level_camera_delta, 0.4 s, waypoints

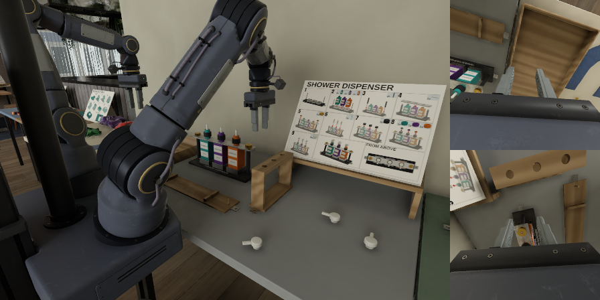R 118 218 823, 3 100 -3, -74 0 -68, 41. L -363 164 987, 1 100 0, -88 0 48, 38. Base. Camera 444, -1 35 94, 100 2 0

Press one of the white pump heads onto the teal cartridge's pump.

R587559395495486496500 L500500500 B500500500
